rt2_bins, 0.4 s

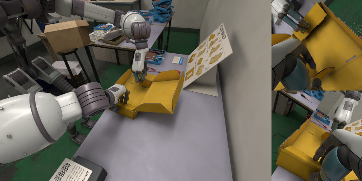R 645 -89 64, -1 15 -99, 9 98 15, 33, tips 21 31 153, 30 84 155, 6 85 154. L 701 134 79, 28 23 -93, 2 97 25, 15, tips 24 -33 133, 26 -83 135, 8 -54 93. Base. Camera 878 -413 533, -29 66 -70, 93 36 -5

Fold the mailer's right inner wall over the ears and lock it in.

0 128 125 129 128 128 127 192 128 128 128 128 128 128 128 128 128 128 125 106 129 127 128 241 128 126 128 128 132 128 128 128 128 128 128 128
